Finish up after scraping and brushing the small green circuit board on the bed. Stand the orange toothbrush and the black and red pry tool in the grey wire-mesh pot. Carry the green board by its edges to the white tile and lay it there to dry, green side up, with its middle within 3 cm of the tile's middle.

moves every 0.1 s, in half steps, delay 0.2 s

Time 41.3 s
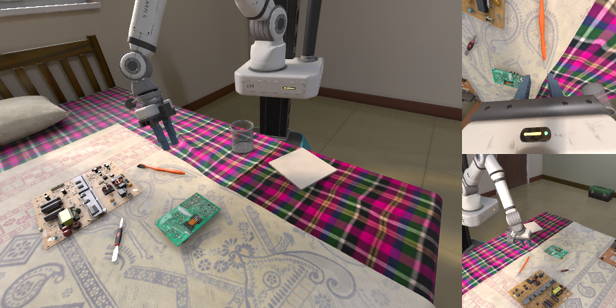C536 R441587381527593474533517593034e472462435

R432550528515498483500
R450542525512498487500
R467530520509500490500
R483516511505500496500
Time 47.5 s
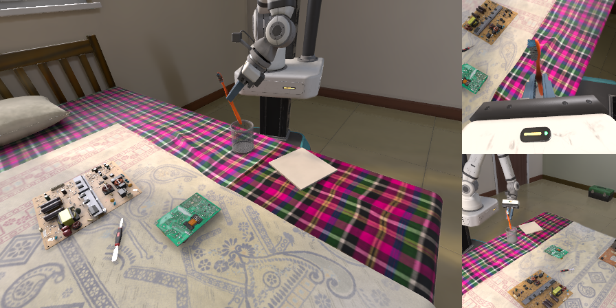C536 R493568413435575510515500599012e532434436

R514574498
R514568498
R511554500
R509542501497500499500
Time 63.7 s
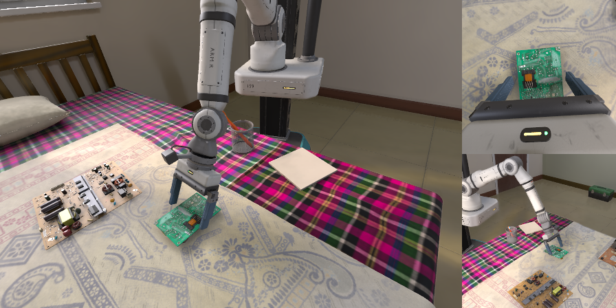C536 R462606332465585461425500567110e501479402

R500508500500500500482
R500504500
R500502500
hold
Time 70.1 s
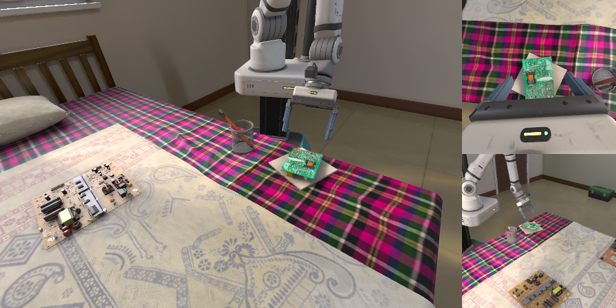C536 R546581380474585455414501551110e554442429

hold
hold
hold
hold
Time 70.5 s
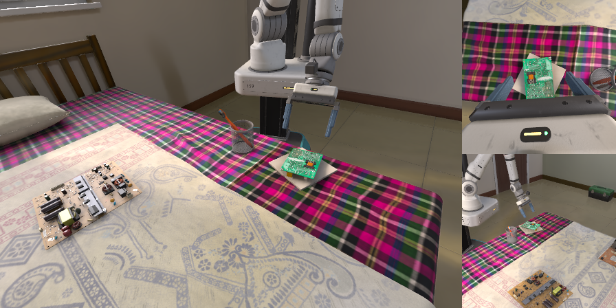C536 R546580380474585455414501551110e554441430

hold
hold
hold
hold
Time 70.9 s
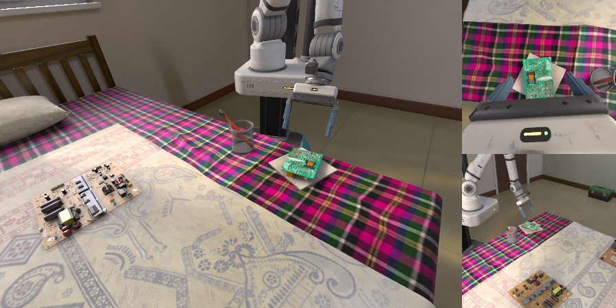C536 R546581380474585455414501551110e554441430

hold
hold
hold
hold
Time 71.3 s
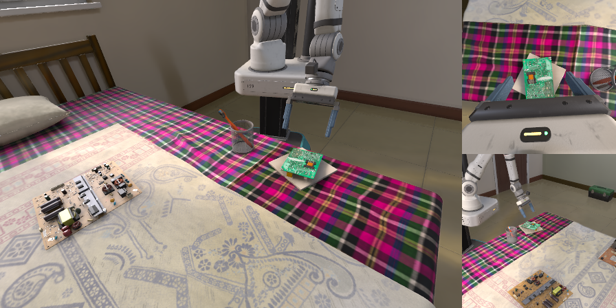C536 R546581380474585455414501551110e554441430

done
